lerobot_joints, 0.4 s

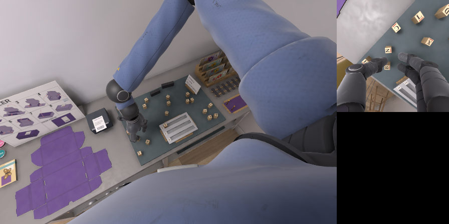R joints 90 9 -128 121 -56 -18 -126, 473 23 100, 0 -1 -100, 80 -61 0, 24, tips 0 -24 176, 15 22 178, -15 22 178. Torso joints 907. Head -19 60. Camera 120 -25 905, 46 -16 -87, -33 -95 0
{"j1.pos": 90.4, "j2.pos": 9.0, "j3.pos": -128.0, "j4.pos": 120.7, "j5.pos": -56.5, "j6.pos": -17.9, "j7.pos": -126.4, "grip.pos": 16, "thumb_x.pos": 0.0, "thumb_y.pos": -23.9, "thumb_z.pos": 176.4, "index_x.pos": 15.2, "index_y.pos": 22.1, "index_z.pos": 178.3, "middle_x.pos": -15.2, "middle_y.pos": 22.4, "middle_z.pos": 178.1, "t1.pos": 907.2, "pan.pos": -19.0, "tilt.pos": 60.5}

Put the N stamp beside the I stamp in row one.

{"j1.pos": 92.3, "j2.pos": 5.2, "j3.pos": -129.1, "j4.pos": 120.4, "j5.pos": -54.2, "j6.pos": -16.7, "j7.pos": -150.7, "grip.pos": 16, "thumb_x.pos": 0.0, "thumb_y.pos": -24.1, "thumb_z.pos": 176.4, "index_x.pos": 15.2, "index_y.pos": 22.2, "index_z.pos": 178.3, "middle_x.pos": -15.2, "middle_y.pos": 22.1, "middle_z.pos": 178.3, "t1.pos": 894.9, "pan.pos": -19.0, "tilt.pos": 60.3}
